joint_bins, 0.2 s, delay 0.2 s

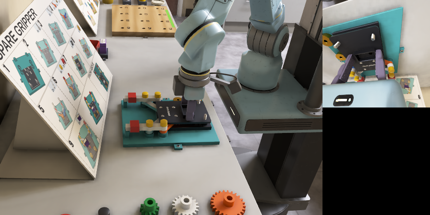R joints -43 33 9 94 -22 63 36, 409 405 897, 0 1 -100, 0 100 1, 52. Torso joints 416. Camera 583 1030 1337, -14 -82 -55, -99 12 7

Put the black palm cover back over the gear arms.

130 123 131 126 124 136 115 185 128
